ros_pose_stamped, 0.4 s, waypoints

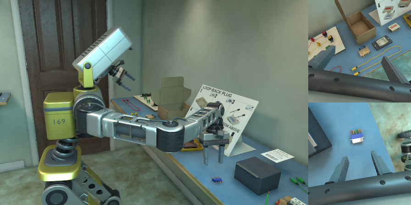R 524 -298 63, -2 -17 -98, -100 8 0, 54. L 323 414 244, 80 -10 -59, -39 -83 -39, 110. Camera 48 -983 536, 29 92 -28, 96 -29 3
right_pose: {position: {x: 0.5236, y: -0.2979, z: 0.0634}, orientation: {x: 0.677, y: -0.731, z: 0.058, w: 0.064}}
right_gripper: {position: 0.0537}
left_pose: {position: {x: 0.3232, y: 0.4138, z: 0.2442}, orientation: {x: -0.848, y: 0.277, z: -0.444, w: 0.085}}
left_gripper: {position: 0.1100}

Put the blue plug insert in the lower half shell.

right_pose: {position: {x: 0.5176, y: -0.3472, z: 0.0344}, orientation: {x: 0.668, y: -0.739, z: 0.061, w: 0.067}}
right_gripper: {position: 0.0437}
